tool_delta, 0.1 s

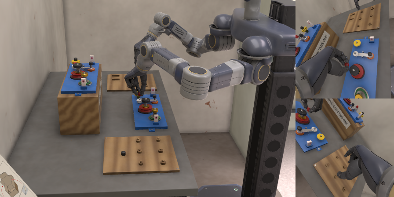R -13 580 1767, 0 100 0, -87 0 -50, 40, tips 15 9 124, 15 84 125, 7 44 74, -10 40 66, -21 39 60. L -24 608 1459, 12 99 0, 70 -8 -71, 7, tips 15 -36 124, 24 -59 126, 6 -57 125, -10 -42 56, -22 -42 51. Base. Camera 693, 1 40 92, 100 -2 0

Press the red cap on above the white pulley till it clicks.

R500500500500500500499t500500500i500500500m500500499r500500500l500500500 L522472502500501492493t502488497i498507498m500505498r500500500l500500500 B500500500
